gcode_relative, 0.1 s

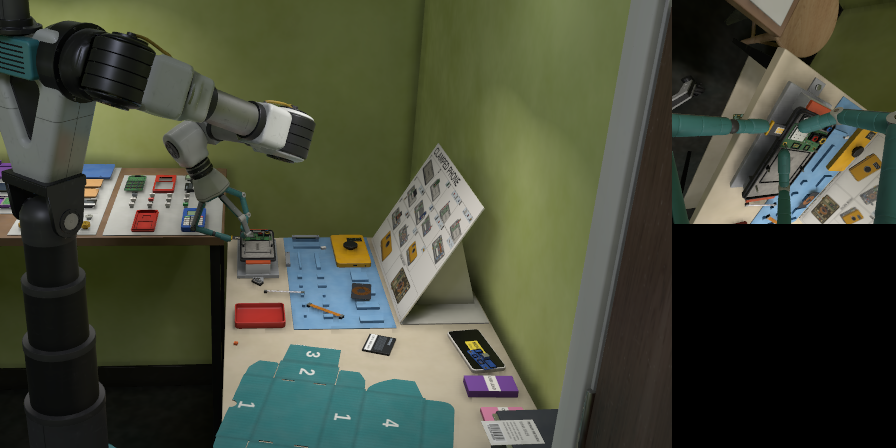R 508 -61 825, 31 -36 -88, 57 -67 47, 37, tips 0 -25 168, 21 13 168, -22 13 168. Base. Camera -912 -1261 1677, 77 50 -39, 56 -82 4

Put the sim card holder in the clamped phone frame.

G91 G1 X1.6 Y-1.8 Z0.2 A0.0 B0.0 C0.0 S36.3
